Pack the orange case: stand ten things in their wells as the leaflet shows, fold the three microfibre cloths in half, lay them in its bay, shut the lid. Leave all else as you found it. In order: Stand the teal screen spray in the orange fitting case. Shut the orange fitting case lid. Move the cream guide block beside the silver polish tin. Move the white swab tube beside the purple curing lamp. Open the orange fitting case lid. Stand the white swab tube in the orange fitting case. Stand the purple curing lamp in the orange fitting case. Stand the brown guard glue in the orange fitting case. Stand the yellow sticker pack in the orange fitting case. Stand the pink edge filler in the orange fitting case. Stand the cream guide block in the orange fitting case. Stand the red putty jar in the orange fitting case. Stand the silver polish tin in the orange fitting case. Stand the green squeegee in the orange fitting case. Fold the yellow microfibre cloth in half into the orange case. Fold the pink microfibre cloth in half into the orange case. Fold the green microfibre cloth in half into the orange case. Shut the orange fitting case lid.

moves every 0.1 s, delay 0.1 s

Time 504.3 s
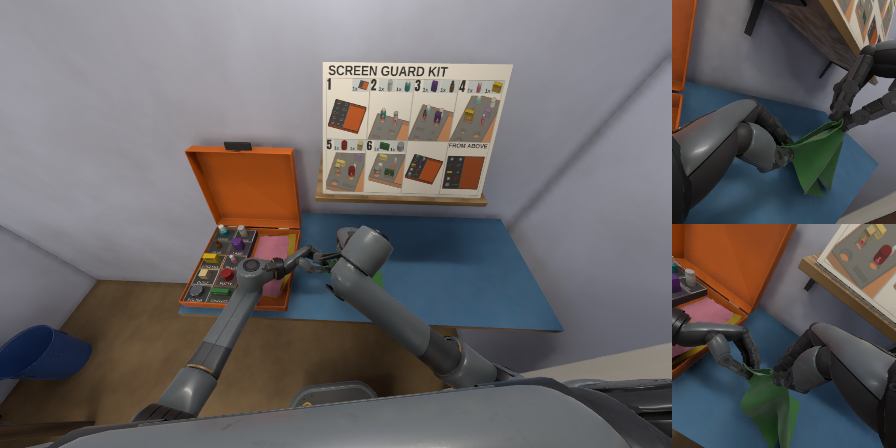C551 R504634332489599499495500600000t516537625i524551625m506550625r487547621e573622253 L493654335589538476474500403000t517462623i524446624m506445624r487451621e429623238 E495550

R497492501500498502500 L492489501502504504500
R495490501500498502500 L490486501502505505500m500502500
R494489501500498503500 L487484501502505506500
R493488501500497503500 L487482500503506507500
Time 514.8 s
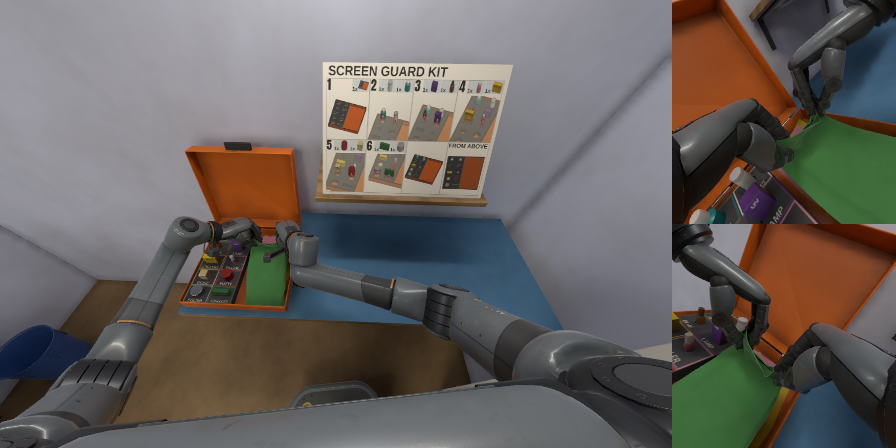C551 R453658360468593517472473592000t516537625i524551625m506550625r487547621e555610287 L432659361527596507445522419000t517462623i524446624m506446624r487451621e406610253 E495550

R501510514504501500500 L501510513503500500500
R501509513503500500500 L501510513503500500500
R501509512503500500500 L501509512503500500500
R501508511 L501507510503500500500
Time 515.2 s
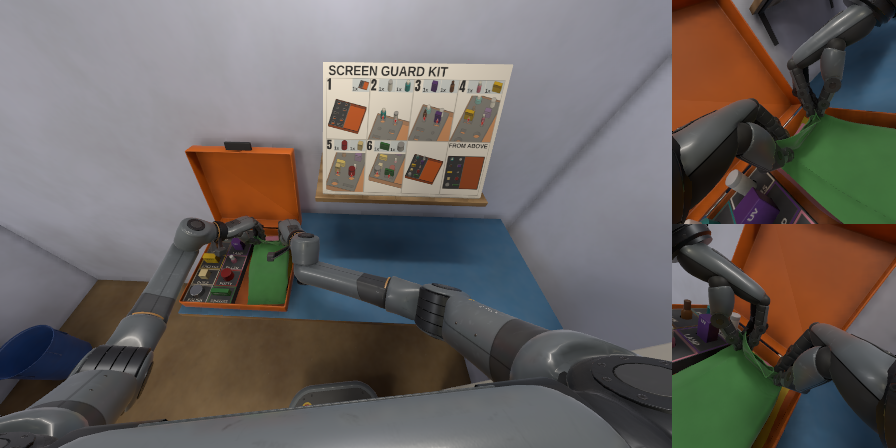C551 R454663367469592523472468591000t516537625i524551625m506550625r487547621e550610287 L432664367528595512445526421000t517462623i524446624m506446624r487451621e411611260 E495550

R500506509502501501500 L500506508
R500504507 L500504506502500500500
R501503504501500500500 L501502505
R501501502
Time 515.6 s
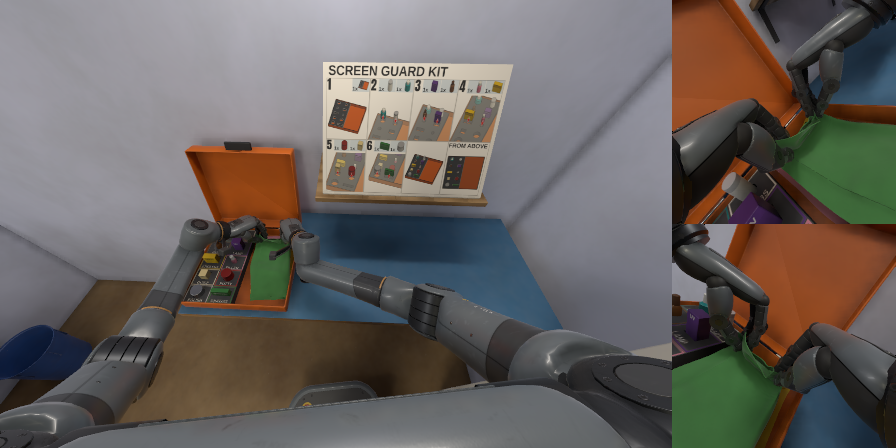C551 R454665371468592525473466590000t516537625i524551625m506550625r487547621e548610287 L432665370528595514445528421000t517462623i524446624m506446624r487451621e413610262 E495550

L500501500
hold
hold
hold
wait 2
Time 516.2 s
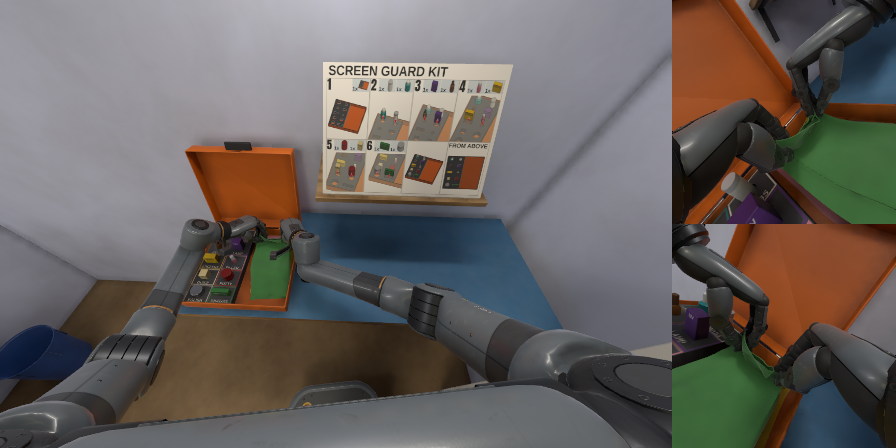C551 R454665371468591525473466590000t516537625i524551625m506550625r487547621e548610287 L432666371528595515445528421000t517462623i524446624m506446624r487451621e413610263 E495550

Rt501510497i500495498m500500499r500503500 Lt500497499i500503499m500499499r500498500
Rt501501498i500505500m500508500r499507500 Lt500504500i500496500m500493500r499493500
Rt501491499i501514500m500513500r498517500 Lt500511501i501489500m500488500r498480502
Rt501489499i502517501m500517501r498518500 Lt500512501i501487500m500487501r499485501
Rt501489500i501516500m500512500 Lr499492499
R500500500t500494500i501509499r499507500 Lm500496500r500496499
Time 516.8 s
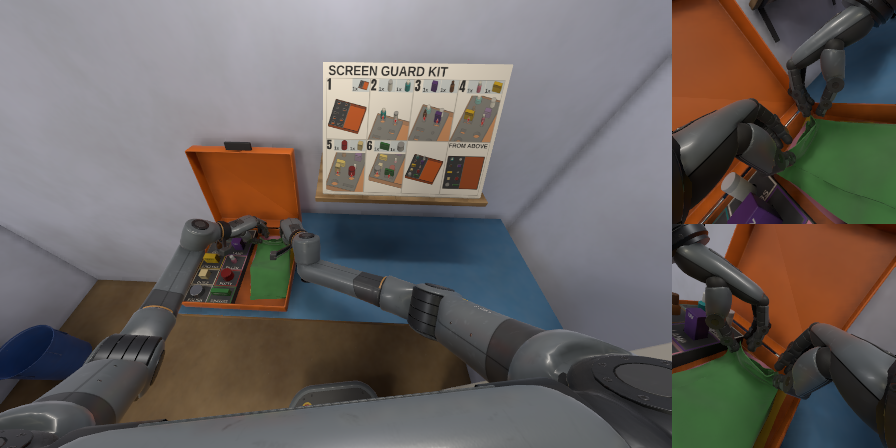C551 R454665371468591525473466590018t517529624i525563626m506564625r486564621e548610287 L432666371528595515445528421020t517472624i525435624m506434625r486435622e413610263 E495550

Rt500498500i500503499 Lt500502500r500497499
hold
hold
hold
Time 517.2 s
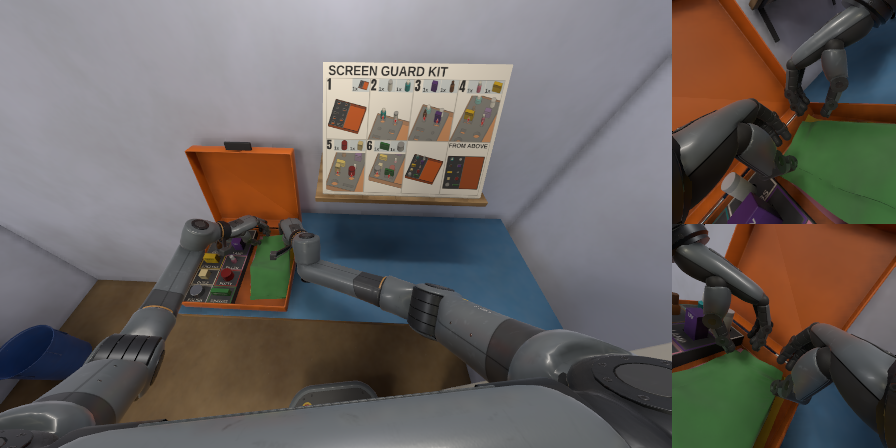C551 R454665371468591525473466590026t517525624i525568625m506568625r486568621e548610287 L432666371528595515445528421026t517474624i525432624m506432624r486432621e413610263 E495550

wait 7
R500491500 L500494500
R500482500 L500489501
R501477499500501500500 L500485501
R502477497499501499500e510495507 L500482500
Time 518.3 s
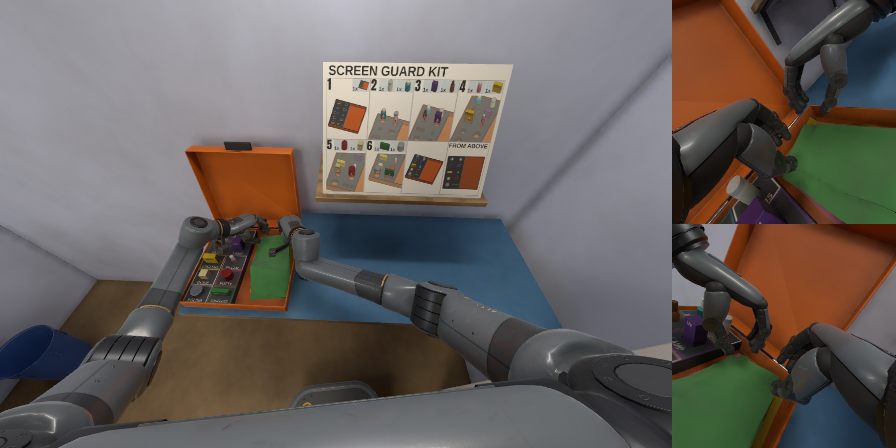C551 R454659371468591525473466590026t517525624i525568625m506568625r486568621e550609288 L432662371528595514445528421026t517474624i525432624m506432624r486432621e412610262 E495550

R505478494498502498500e513495507 L500480499500501501500
R510479490497502498500 L500481498499503502500
R517481484496503498500 L499481494498505503500
R523483479495503498500 L498481490497506504500
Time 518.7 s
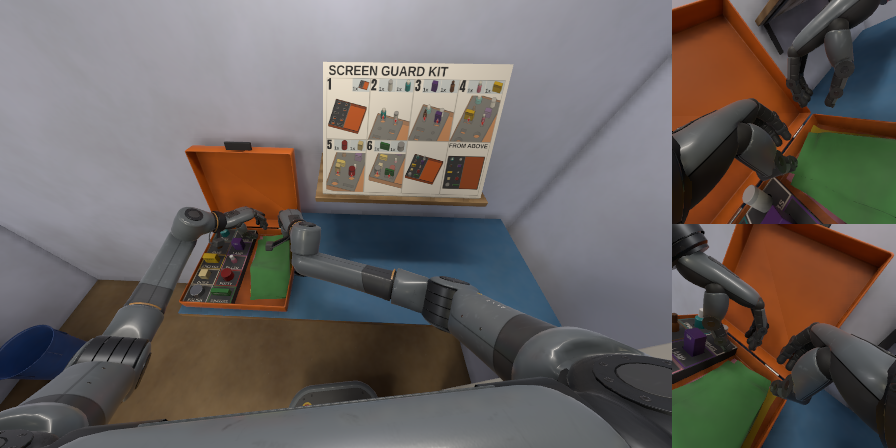C551 R459650366472593522476471592026t517525624i525568625m506568625r486568621e558609289 L432654370525596512441525423026t517474624i525432624m506432624r486432621e407607261 E495550

R529486474495503498500 L498484484497506504500e490496494
R533489470496503498500 L497485481497506504500
R533493470497502498500 L497488480498506503500
R530496474497502498500e529502486 L498491482498505502500
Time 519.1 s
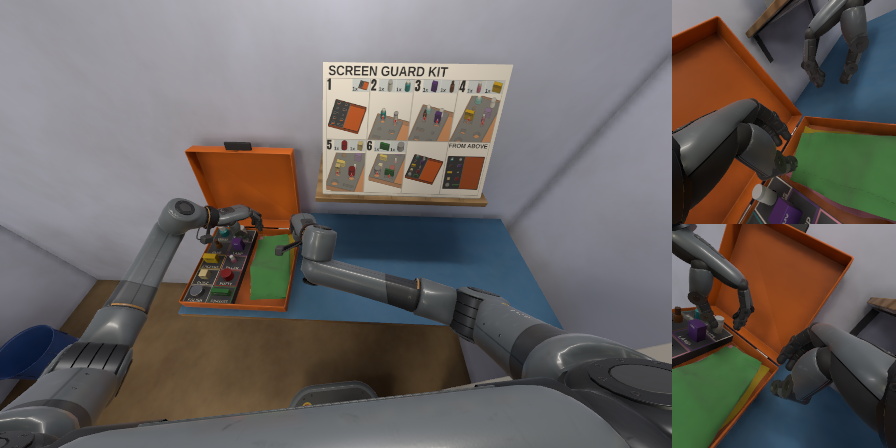C551 R472645354475595518479477595026t517525624i525568625m506568625r486568621e571611283 L430647362520598506433519428026t517474624i525432624m506432624r486432621e402606258 E495550

R523498481497502498500 L498495486498503502500
R516500486 L498496491499502501500
R508501493
hold
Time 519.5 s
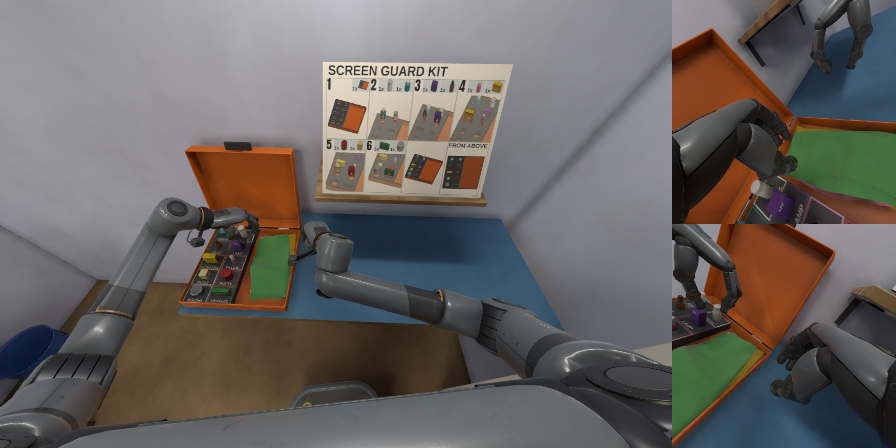C551 R480644348477596516480479596026t517525624i525568625m506568625r486568621e578611280 L430646357519598504430516430026t517474624i525432624m506432624r486432621e400605255 E495550

R500500500 L500500500
hold
L500500499500501500500
L498500497501502499500
L495501494503503497500
L493502491505505494500
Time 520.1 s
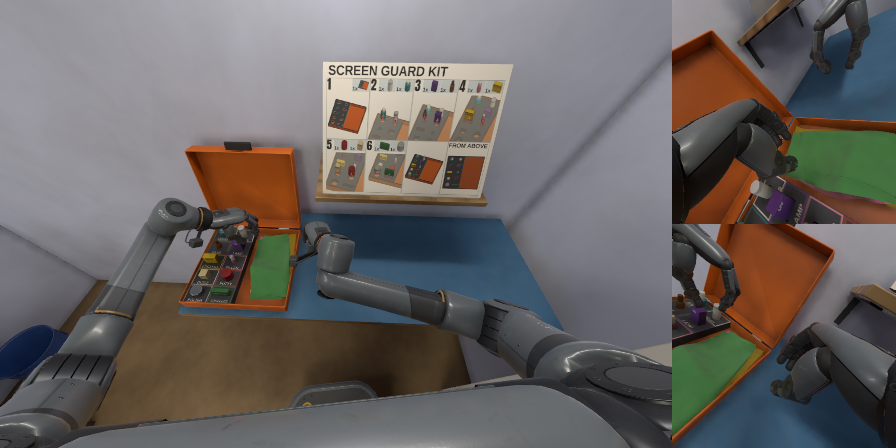C551 R480644347477596516480479596026t517525624i525568625m506568625r486568621e578611279 L429646356520598505429518432026t517474624i525432624m506432624r486432621e400606253 E495550

L492502488505507492500
L491503487506509492500
L490505487507509491500
L491506487507509490500
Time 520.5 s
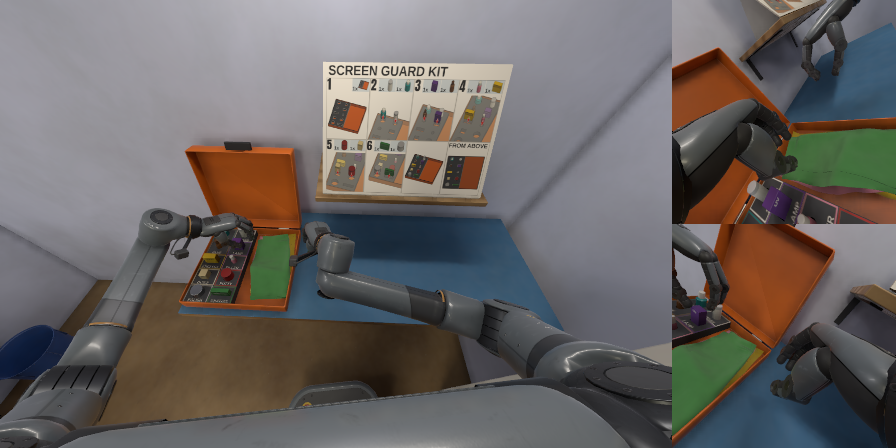C551 R480644348477596516480479596026t517525624i525568625m506568625r486568621e579611280 L426647352532594510425532442026t517474624i525432624m506432624r486432621e402608250 E495550

L492506488507509490500
L493506489507509491500
L493506490507509490500
L494507491507509490500
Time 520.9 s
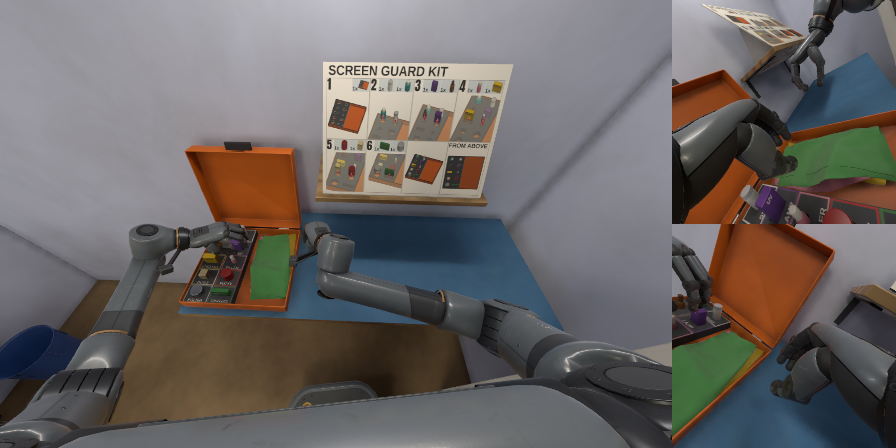C551 R480644347477596516480479596026t517525624i525568625m506568625r486568621e578611280 L423649347548587515424549458026t517474624i525432624m506432624r486432621e404610251 E495550

L494508492507508490500
L495509493507508490500
L496508493507508489500
L497508494506507491500
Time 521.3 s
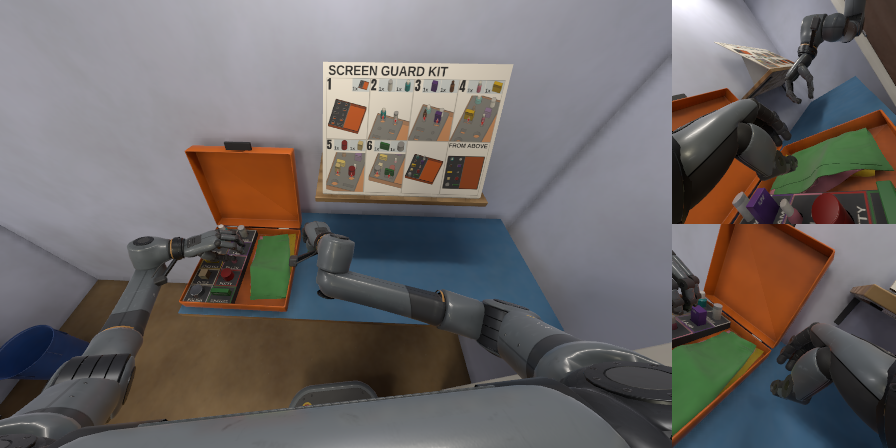C551 R480644347477596516480479596026t517525624i525568625m506568625r486568621e578611280 L421652343563576518429565474026t517474624i525432624m506432624r486432621e406608259 E495550

L497507496505505493500
L499505498503504495500
L500504498502503497500
hold
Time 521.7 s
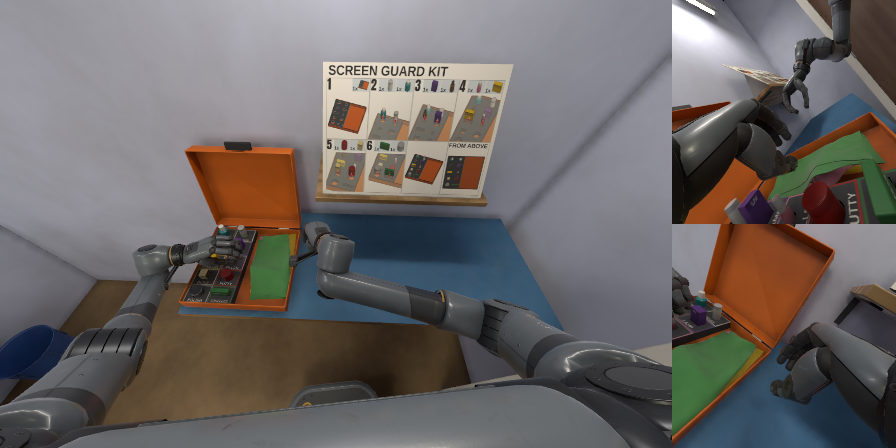C551 R480644347477596516480479596026t517525624i525568625m506568625r486568621e578611279 L420654342571568518434573483026t517474624i525432624m506432624r486432621e408605266 E495550

hold
hold
L500500500500500500500
hold
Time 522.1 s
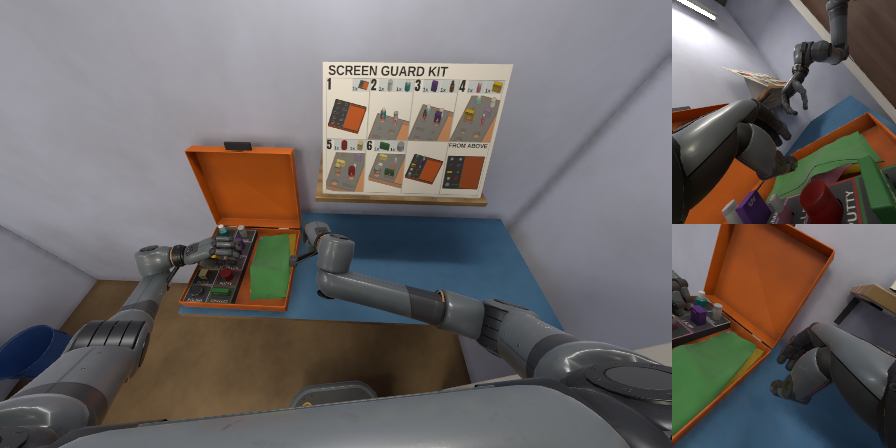C551 R480644347477596516480479596026t517525624i525568625m506568625r486568621e578611280 L420655341572567518435574484026t517474624i525432624m506432624r486432621e408604267 E495550

hold
L502499500500501501500t500503500i500497500m500497500r500497500
L504499499499501502500t500508500i501492500m500492500r499491500
L506499499499501503500t500514500i501486500m500487500r499486500
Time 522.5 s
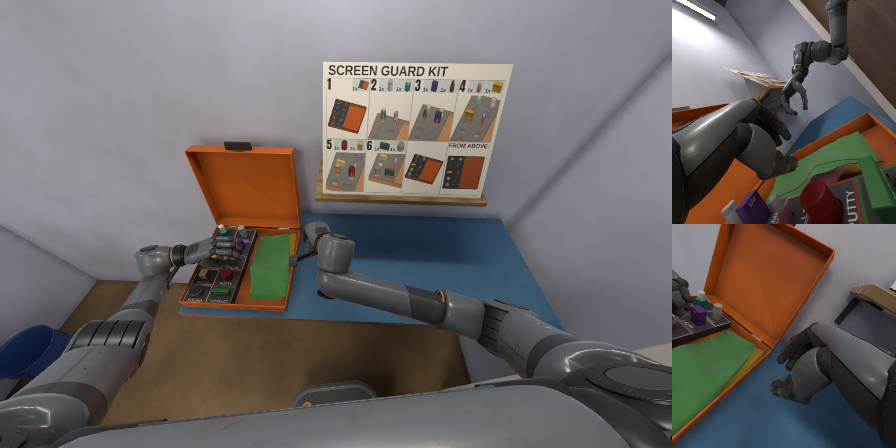C551 R480644347477596516480479596026t517525624i525568625m506568625r486568621e578611279 L420655341572567517435574485027t517475624i525432624m506431624r486432621e408604267 E495550

L509500500499501504500t500517500i502483500m500484500r499484500
L511500500499501505500t500519500i502482500m500483500r498483500
L511499500499501506500t500518500i502483500m500482500r498482500
L511499499499501506500t500518499i502483500m500482500r498482500
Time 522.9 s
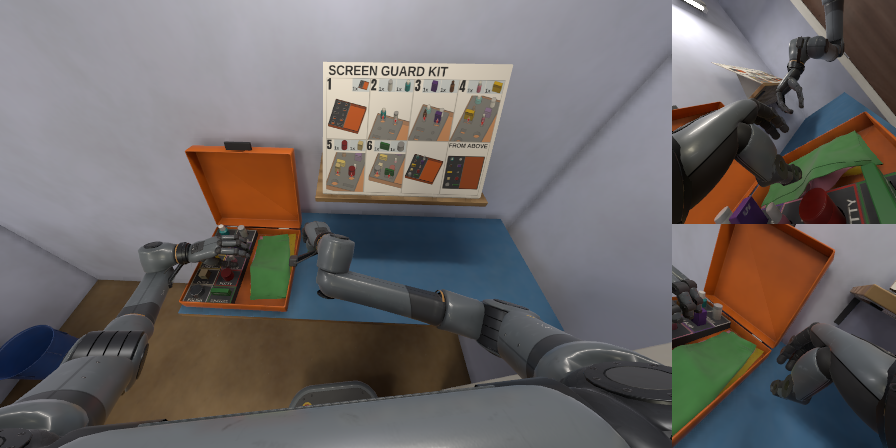C551 R480644347477596516480479596026t517525624i525568625m506568625r486568621e578611280 L424655341567573515429569484068t517495624i527410625m506411625r484411621e408608261 E495550

L512499499499502506500t500515498i501487499m500484500r499489500
L512499499499502505500r499493500
L511499500499501505500i500497499r500495500
L512499499499501506500
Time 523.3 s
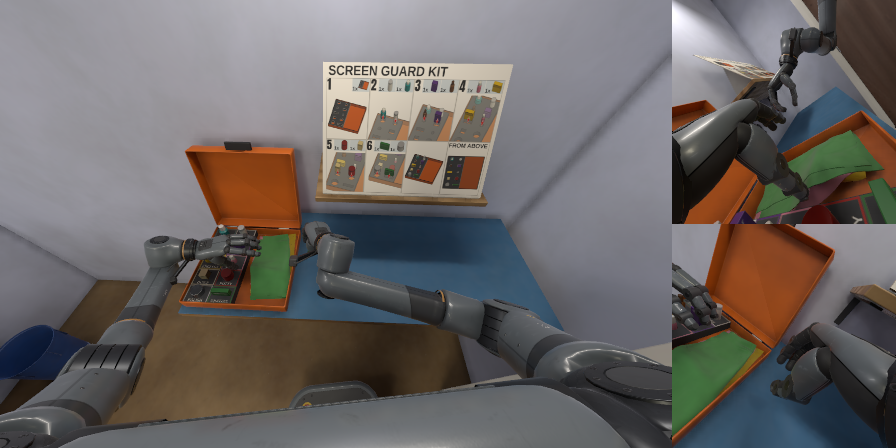C551 R480644348477596516480479596026t517525624i525568625m506568625r486568621e578611280 L429654341562578512424563485096t517512622i529395624m506394625r482397621e407609259 E495550

L512498499499501506500
L510499499499501505500
L508499500500501503500
L505500500500501502500
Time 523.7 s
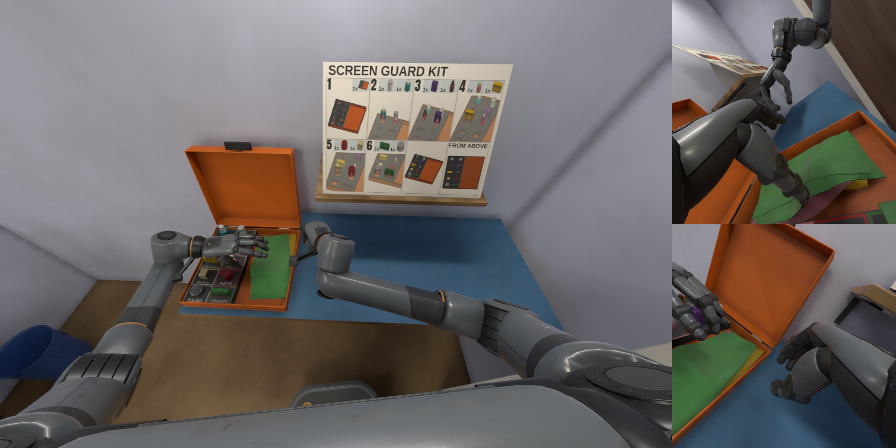C551 R480644348477596516480479596026t517525624i525568625m506568625r486568621e578611280 L434654341554583510418555486096t517513622i529396624m506393625r482393621e407610255 E495550

L504500500499501502500e503502500
L503501500499500502500e503502500
L503503500500500502500
L502505500500500502500
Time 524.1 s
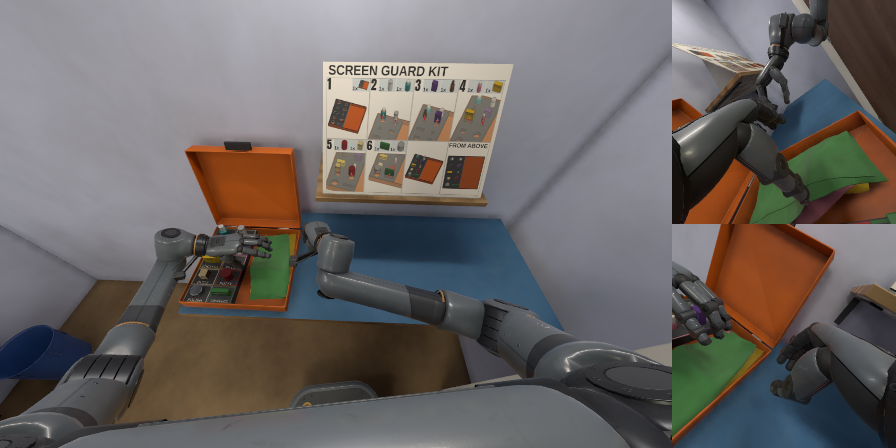C551 R480644347477596516480479596026t517525624i525568625m506568625r486568621e578611279 L436655341552585509416552486096t517513622i529396624m506393625r482393621e408611255 E495550

L502506500500500503500
L503508500500500504500
L503509499499500504500
L503509499499500504500
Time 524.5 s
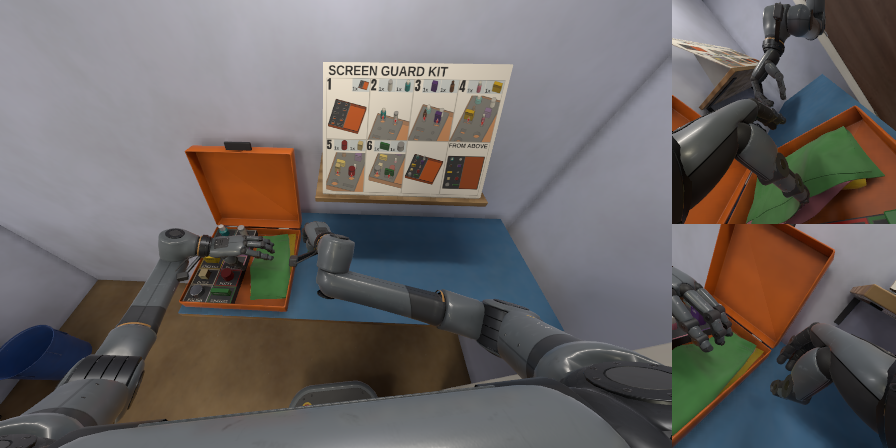C551 R480644347477596516480479596026t517525624i525568625m506568625r486568621e578611280 L436657341548587508414549486096t517513622i529396624m506393625r482393621e408611255 E495550

L503510500499500504500
L503510500500500503500
L502510500500500503500
L502511500499500503500
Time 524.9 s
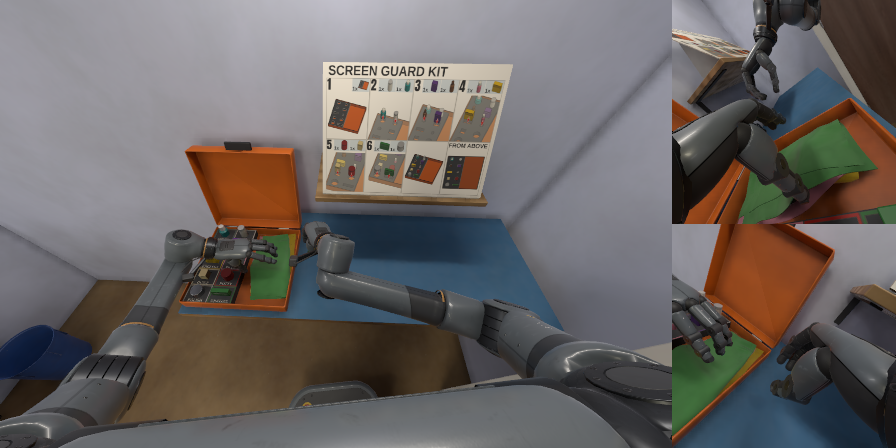C551 R480644347477596516480479596026t517525624i525568625m506568625r486568621e578611280 L437662341543590507411544485096t517513622i529396624m506393625r482393621e408611255 E495550

L502511500499500503500
L501509500500500502500
L501507500
L501505500500500501500
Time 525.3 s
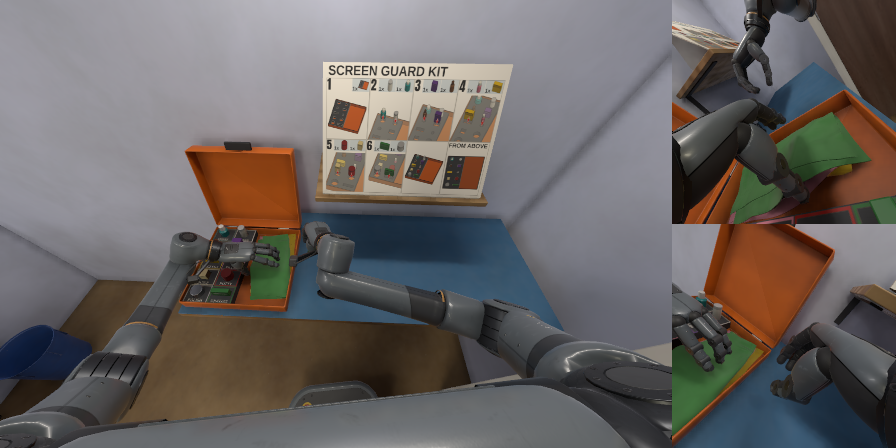C551 R480644347477596516480479596026t517525624i525568625m506568625r486568621e578611279 L438667340540592507410540485096t517513622i529396624m506393625r482393621e409611256 E495550

L500504500
L500502500
hold
hold
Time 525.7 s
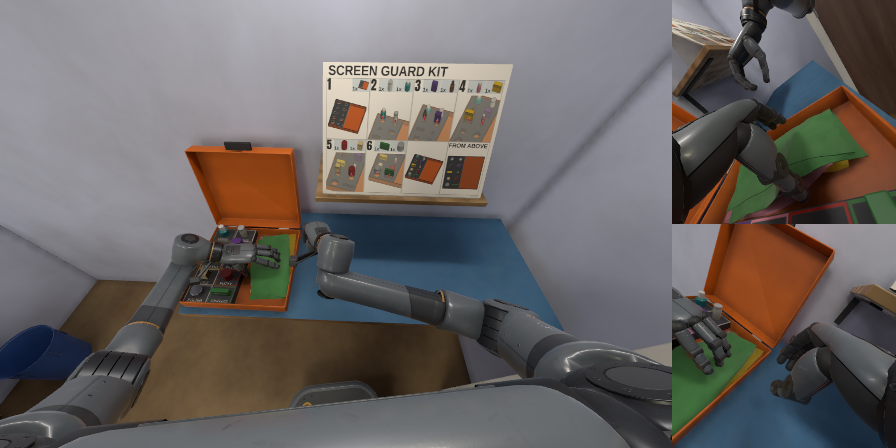C551 R480644347477596516480479596026t517525624i525568625m506568625r486568621e578611280 L438668340539592506409539485096t517513622i529396624m506393625r482393621e409611256 E495550

hold
L500500500500500499500
L500500500500500498500
L500499500501500497500
L501498499501500497500
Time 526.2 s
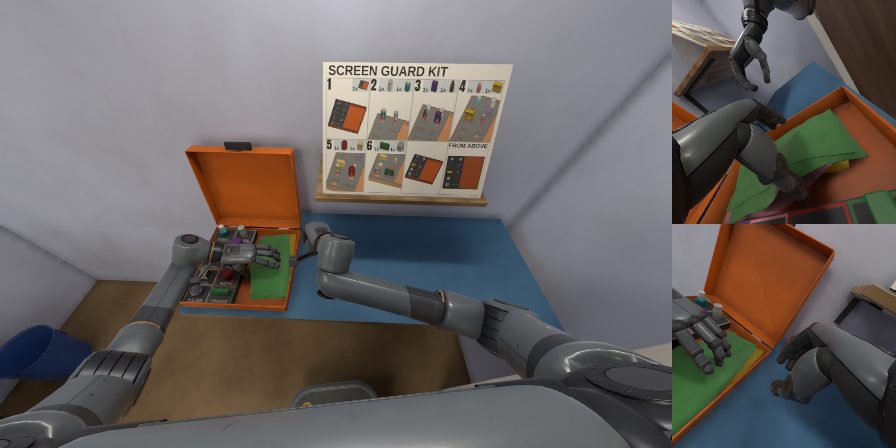C551 R480644347477596516480479596026t517525624i525568625m506568625r486568621e578611280 L438668341541591507410541485096t517513622i529396624m506393625r482393621e410611257 E495550

L501499499500500496500
L502499499501500495500
L502498500501500495500
L502498499501500496500
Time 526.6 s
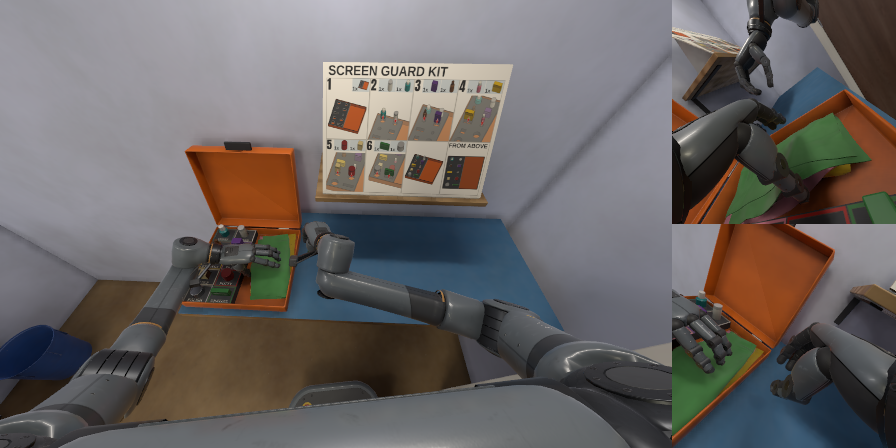C551 R480644347477596516480479596026t517525624i525568625m506568625r486568621e578611280 L439668340547588508413548486096t517513622i529396624m506393625r482393621e411612257 E495550

L502498499501500496500
L502498498500500495500
L503497499500500495500
L503496499501500496500
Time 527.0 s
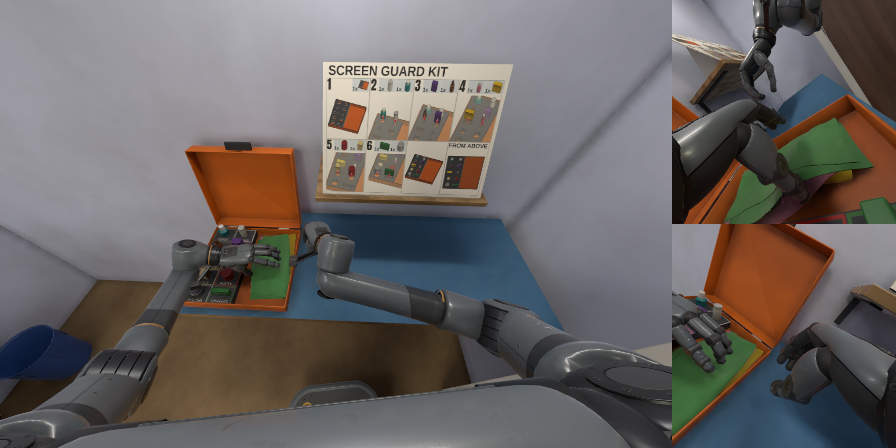C551 R480644347477596516480479596026t517525624i525568625m506568625r486568621e578611280 L440666340553584509417554486096t517513622i529396624m506393625r482393621e412612258 E495550

L502494499501500496500
L501493498501500495500
L501492499501500495500
L502491499500500495500
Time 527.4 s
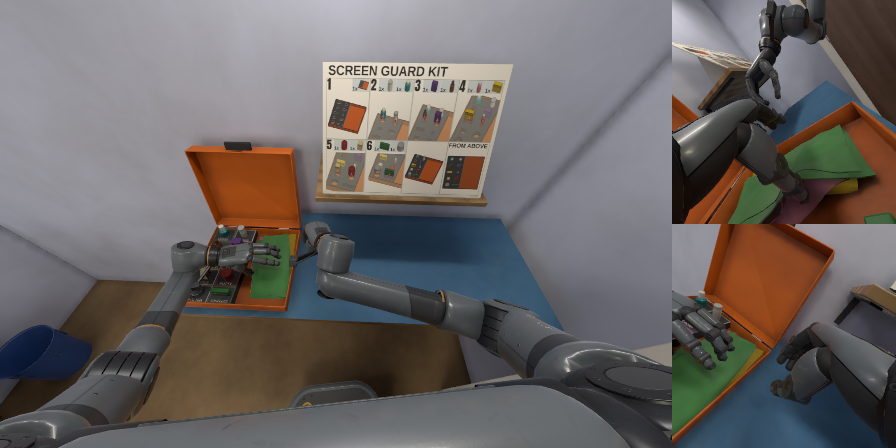C551 R480644347477596516480479596026t517525624i525568625m506568625r486568621e578611280 L441664339558581510420559487096t517513622i529396624m506393625r482393621e412613257 E495550

L502490499500500495500
L502490499501500496500
L502490499501500496500
L502492499501500497500
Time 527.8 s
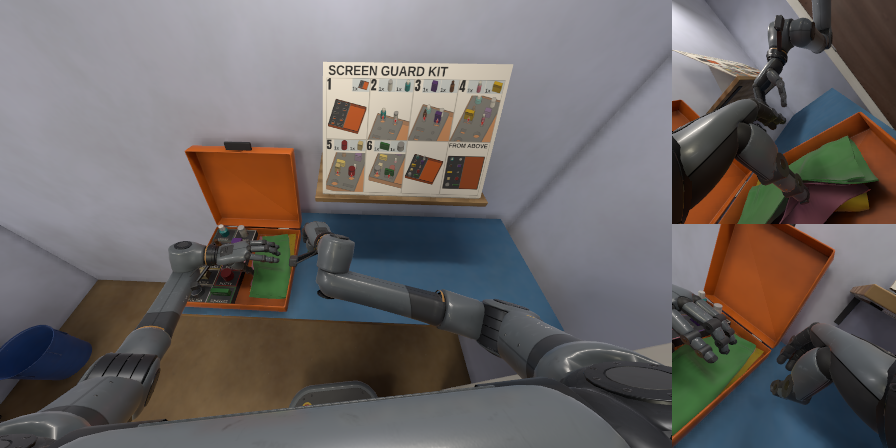C551 R480644347477596516480479596026t517525624i525568625m506568625r486568621e578611280 L442659339564576511425565487096t517513622i529396624m506393625r482393621e413613256 E495550

L501494499500500498500
L501496499500500498500
hold
L500499500
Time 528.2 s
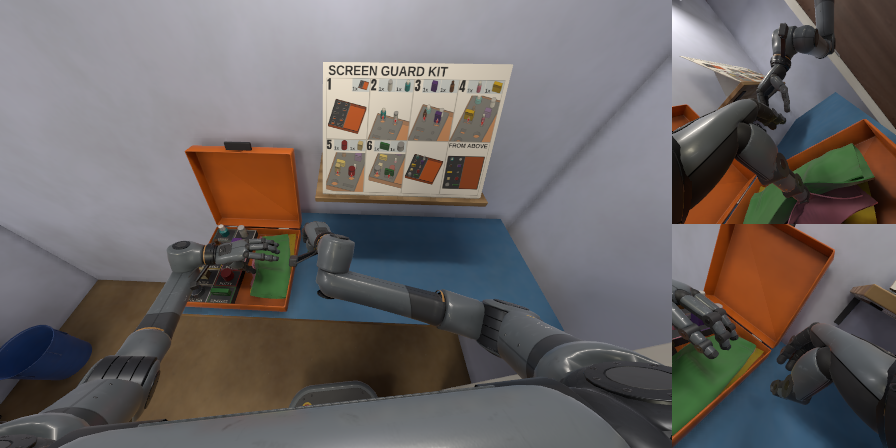C551 R480644347477596516480479596026t517525624i525568625m506568625r486568621e578611280 L443657339566574511427567488096t517513622i529396624m506393625r482393621e413614255 E495550

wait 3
L500503500500500501500
L499506501500500502500
L499508501499500504500
L498508501499500505500
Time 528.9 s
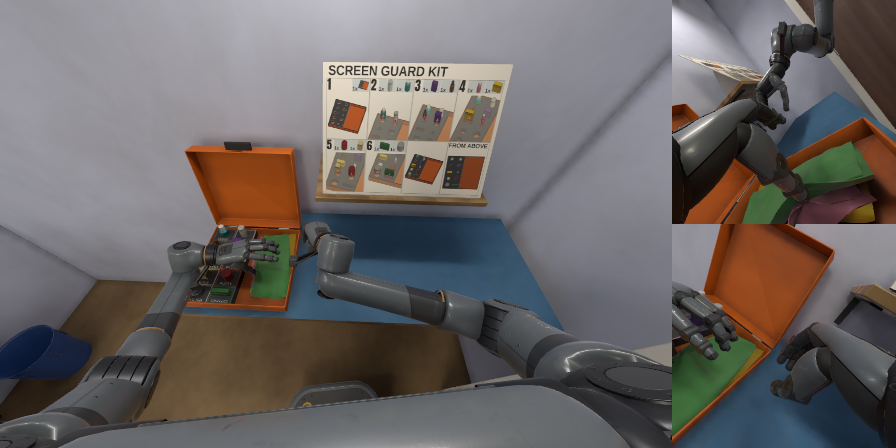C551 R480644347477596516480479596026t517525624i525568625m506568625r486568621e578611280 L442658339565575511426566488096t517513622i529396624m506393625r482393621e413613256 E495550

L497509501499500505500
L497509501499500506500
L497508501499500506500
L497506501499500506500
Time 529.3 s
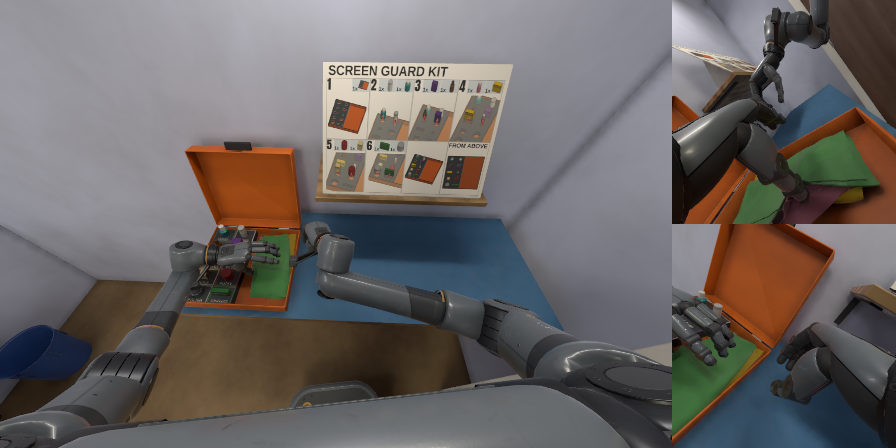C551 R480644347477596516480479596026t517525624i525568625m506568625r486568621e578611280 L441663340558581510420559486096t517513622i529396624m506393625r482393621e412612257 E495550

L497505501499500506500
L497504501499500506500
L496503501499500506500
L495501502500500506500e499499499
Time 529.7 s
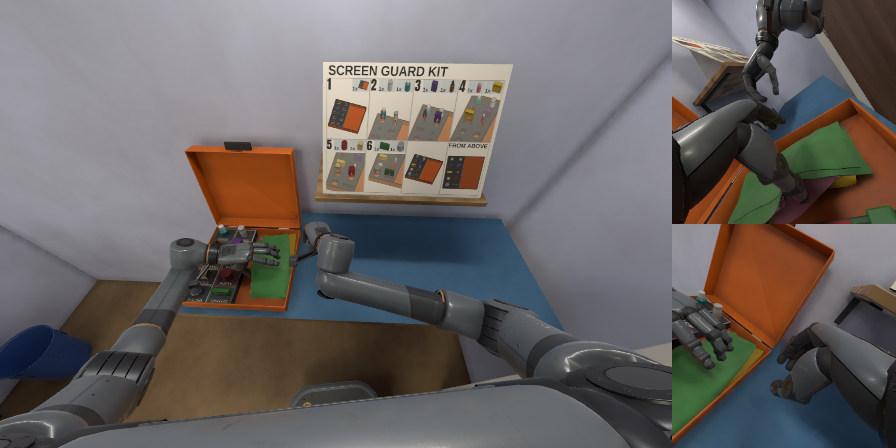C551 R480644347477596516480479596026t517525624i525568625m506568625r486568621e578611280 L439665340550586508415551486096t517513622i529396624m506393625r482393621e410611257 E495550

L497499502500500506500
L499497501499500506500
L500490500499500506500
L501483501499500506500
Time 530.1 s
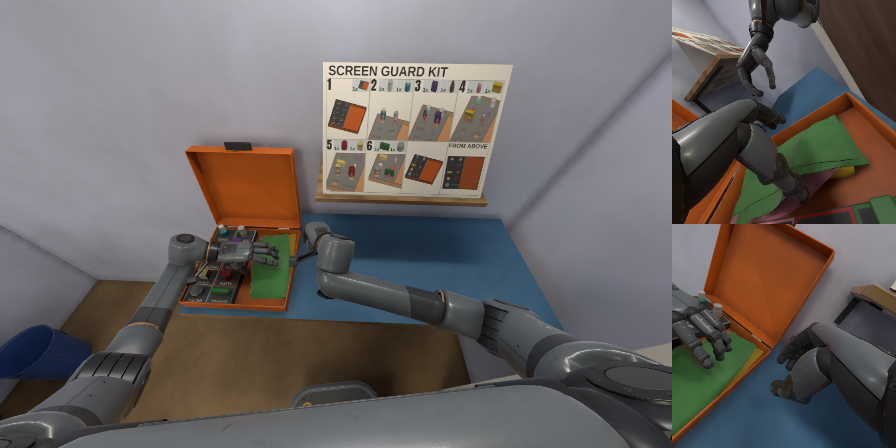C551 R480644347477596516480479596026t517525624i525568625m506568625r486568621e578611279 L438664340542590507411543485096t517513622i529396624m506393625r482393621e408611255 E495550

L501481501499500506500
L501483501499500506500
L500484502499500506500
L500484502499500506500
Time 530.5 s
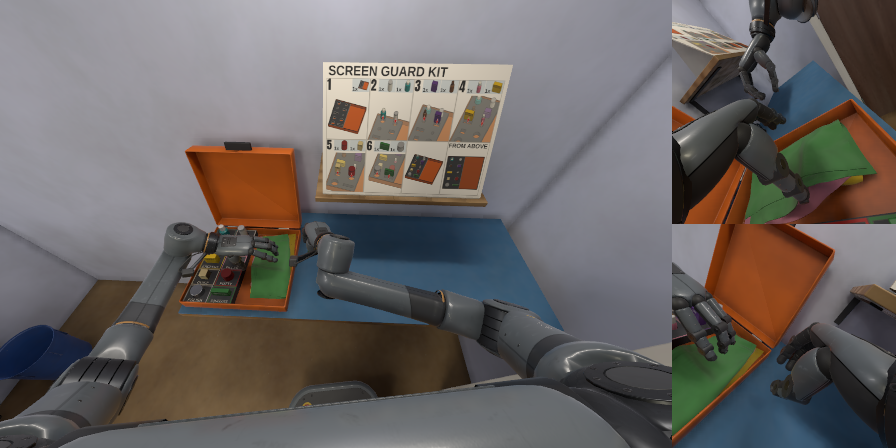C551 R480644347477596516480479596026t517525624i525568625m506568625r486568621e578611280 L438658341534594506408535485096t517513622i529396624m506393625r482393621e406610254 E495550

L500485502499500506500
L500487502499500505500
L499489503499500505500
L499491502499500504500
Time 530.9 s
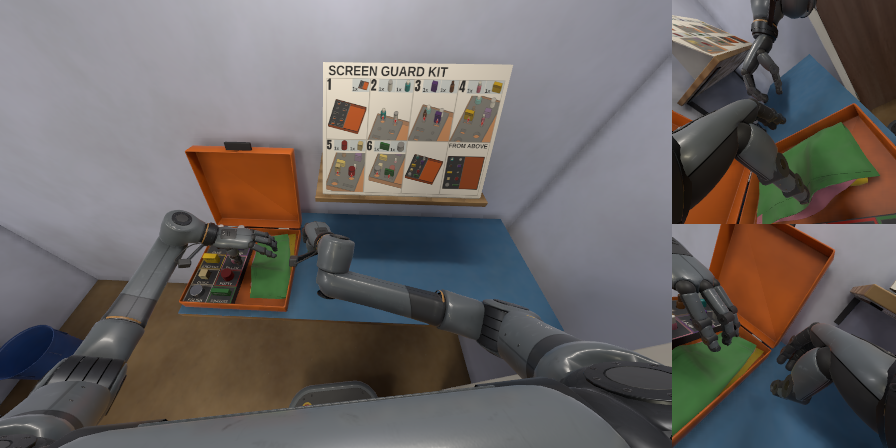C551 R480644347477596516480479596026t517525624i525568625m506568625r486568621e578611280 L437651342525597504405525484096t517513622i529396624m506393625r482393621e402607254 E495550

L500493501499500503500
L500496501
L500498501
hold
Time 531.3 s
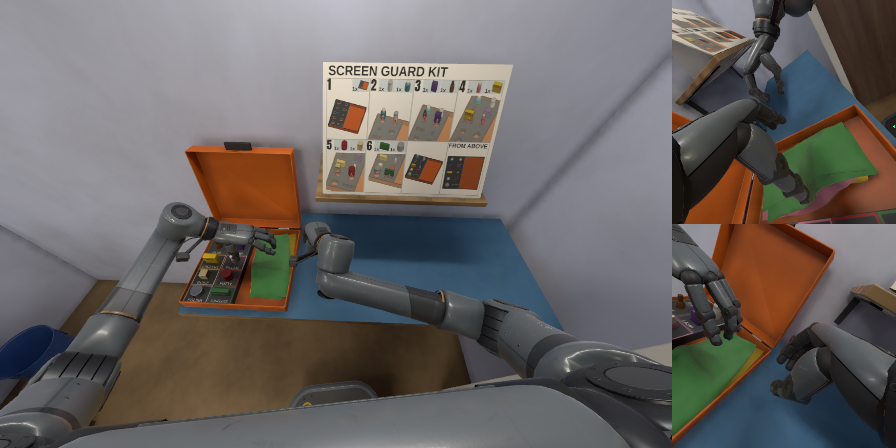C551 R480644347477596516480479596026t517525624i525568625m506568625r486568621e578611280 L437649342521598503404521484096t517513622i529396624m506393625r482393621e401606255 E495550

hold
R505500498t500495500i500505500m500505500r500505500 L498497498500499501500
R511500497t500489500i501511500m500511500r499511500 L497495497
R517500495499501500500t500484500i501515500m500515500r499512500 L495493496500498501500
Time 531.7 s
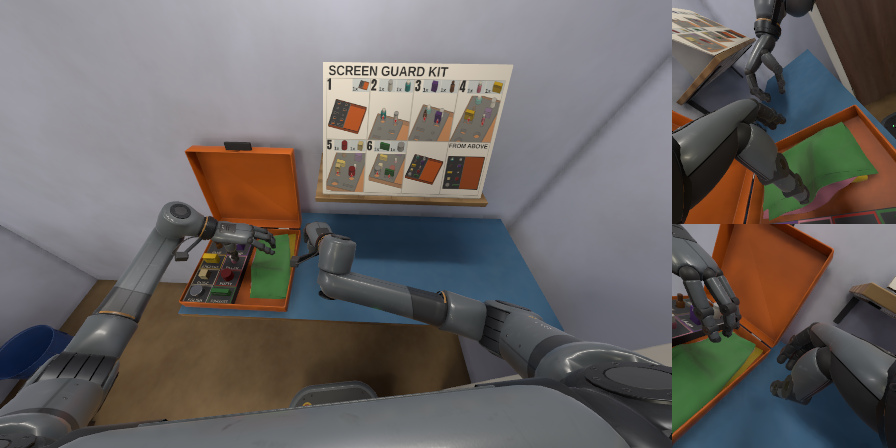C551 R482644347477596516480479596035t517521624i526573625m506572625r485573621e581611278 L436648342520598503404520483096t517513622i529396624m506393625r482393621e400605254 E495550

R521500494499501499500t500482500i502517500m500516500r499514500 L494491495500497502500
R524500493499500499500m500512500r499513500 L492490494500496502500e495500490
R526500493498500499500 L491489494499495502500
R527500492498501499500e523491490 L492489494499495502500
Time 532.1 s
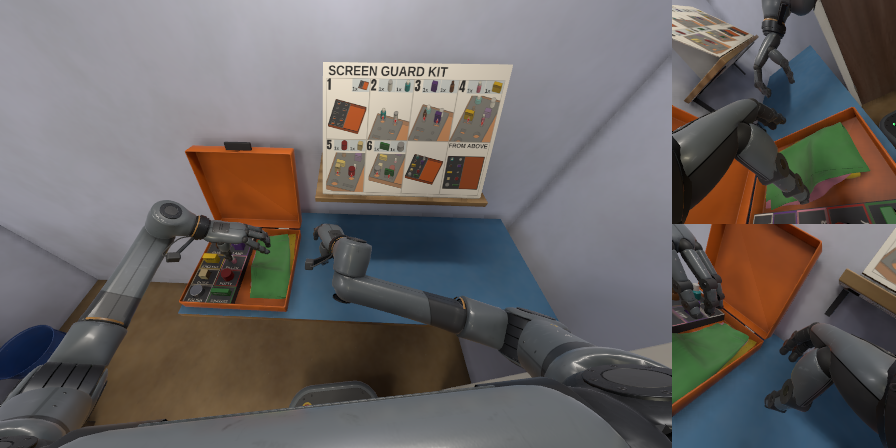C551 R492644344478597514480482596068t517504624i527589625m506589625r484589621e589609274 L433643340517598504404517477096t517513622i529396624m506393625r482393621e398605250 E495550

R526500492e523490489 L492489494499496502500
R527500492499501499500m500501500 L491488493499496502500
R527500493 L491488493500496502500
R527500493498501500500 L491489494500496502500
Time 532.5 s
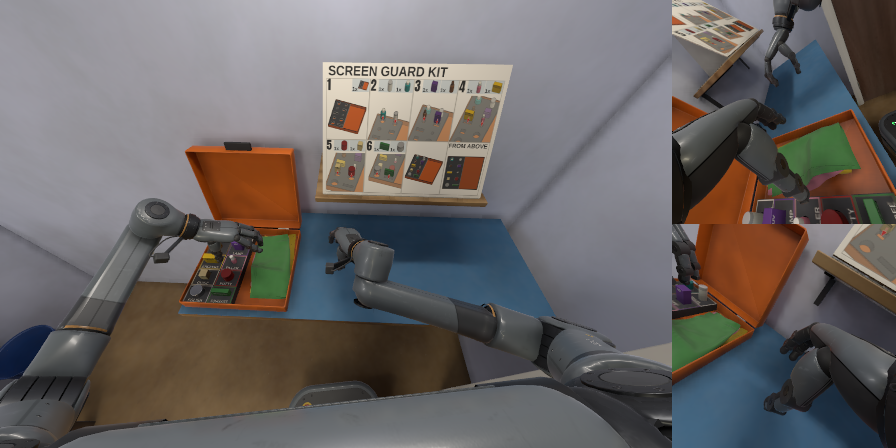C551 R504644341479597513482483597070t517503624i527590625m506590625r484590621e599605268 L429638337513599504405514470096t517513622i529396624m506393625r482393621e394603246 E495550

R526501492498501499500 L492490494499496502500
R523500493 L492490494499496502500
R518500495499500500500 L494492495499497501500
R514500497 L496494497500498501500
